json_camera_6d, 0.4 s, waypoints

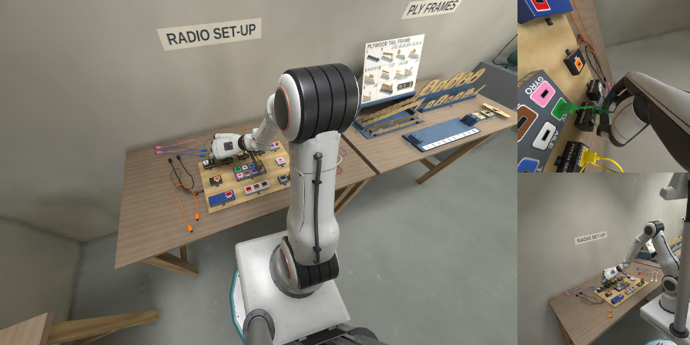R -186 -97 876, -29 -4 95, -95 16 -28, 0, tips 22 53 153, 27 81 155, 9 64 89, -15 61 80, -32 60 72. Base. Camera 715, 0 -58 -81
{"arm": {"position": [-0.186, -0.097, 0.876], "rotation": [0.136, 0.987, 0.087, -0.946, 0.155, -0.284], "gripper": 0.000, "thumb": [0.022, 0.053, 0.153], "index": [0.027, 0.081, 0.155], "middle": [0.009, 0.064, 0.089], "ring": [-0.015, 0.061, 0.080], "little": [-0.032, 0.060, 0.072]}, "base": [0.000, 0.000, 0.000]}

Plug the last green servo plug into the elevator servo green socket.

{"arm": {"position": [-0.186, -0.093, 0.882], "rotation": [0.134, 0.987, 0.091, -0.947, 0.155, -0.283], "gripper": 0.000, "thumb": [0.028, 0.075, 0.142], "index": [0.030, 0.061, 0.144], "middle": [0.009, 0.064, 0.089], "ring": [-0.015, 0.062, 0.079], "little": [-0.030, 0.059, 0.073]}, "base": [0.000, 0.000, 0.000]}
